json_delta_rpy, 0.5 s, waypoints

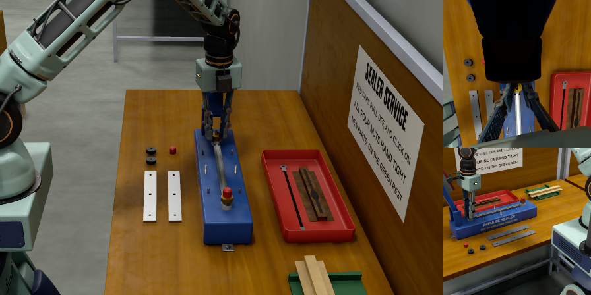R 462 346 98, 1 7 -100, 97 23 3, 23. Base. Camera 324 -1057 806, 9 88 -47, 100 -9 4

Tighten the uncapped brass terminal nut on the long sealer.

{"arm": {"position": {"x": 0.0, "y": 0.0, "z": -0.2}, "rotation": {"roll": -2.3, "pitch": 3.9, "yaw": -63.7}, "grip": 0.00}}
